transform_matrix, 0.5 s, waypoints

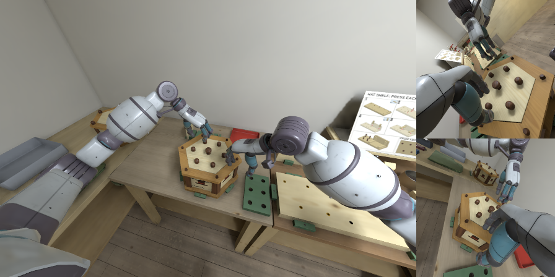R 515 -40 212, 0 -2 -100, 56 83 -2, 64, tips 21 16 153, 34 100 154, 9 100 155. L 656 172 228, 18 -6 -98, 13 99 -4, 46, tips 21 -25 153, 34 -90 155, 9 -91 155. Base. Head 12 41. Camera 141 15 681, 73 16 -66, 21 -98 0
right matrix: -0.828 0.560 -0.004 0.515 0.560 0.828 -0.023 -0.040 -0.010 -0.022 -1.000 0.212; gripper: 0.064; thumb: 0.021 0.016 0.153; index: 0.034 0.100 0.154; middle: 0.009 0.100 0.155
left matrix: -0.975 0.126 0.183 0.656 0.118 0.991 -0.059 0.172 -0.189 -0.036 -0.981 0.228; gripper: 0.046; thumb: 0.021 -0.025 0.153; index: 0.034 -0.090 0.155; middle: 0.009 -0.091 0.155
base: 0.000 0.000 0.000
head: 0.207 0.723

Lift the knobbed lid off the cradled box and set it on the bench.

right matrix: -0.829 0.559 -0.017 0.514 0.559 0.828 -0.029 -0.042 -0.002 -0.033 -0.999 0.206; thumb: 0.022 0.016 0.153; middle: 0.009 0.101 0.154
left matrix: -0.864 -0.498 0.077 0.623 -0.501 0.865 -0.029 0.127 -0.052 -0.064 -0.997 0.224; gripper: 0.045; thumb: 0.021 -0.026 0.153; index: 0.034 -0.091 0.155; middle: 0.009 -0.090 0.154
